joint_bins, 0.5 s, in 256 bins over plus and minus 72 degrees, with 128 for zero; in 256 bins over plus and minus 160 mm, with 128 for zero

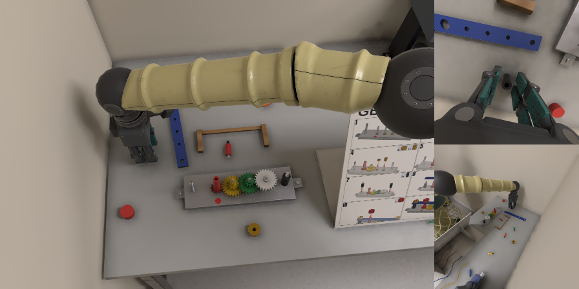R joints 100 -10 58 57 -61 -69 -17, 836 269 35, 0 -1 -100, -97 26 0, 32. Torso joints 604. Camera 392 237 829, 44 -14 -89, -34 -94 -2

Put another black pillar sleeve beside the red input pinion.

128 128 128 128 128 128 128 11 128
